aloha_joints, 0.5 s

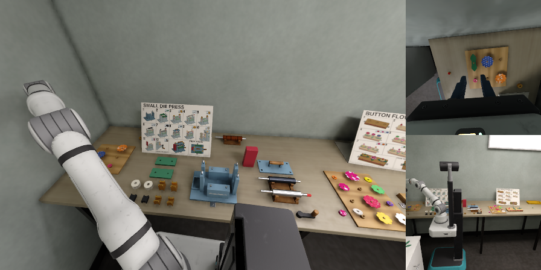R joints 36 48 48 0 84 -37, 623 -408 220, 0 1 -100, 2 -100 -1, 33. Torso joints 442. Base. Head -82 39. Camera -65 65 684, 10 -77 -63, -99 -13 0
[0.628, 0.846, 0.841, 0.003, 1.460, -0.650, 0.30, 0.442, 0.000, 0.000, 0.000, -1.439, 0.683]

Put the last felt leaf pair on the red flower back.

[0.637, 0.891, 1.076, 0.003, 1.180, -0.660, 0.30, 0.442, 0.000, 0.000, 0.000, -1.439, 0.683]
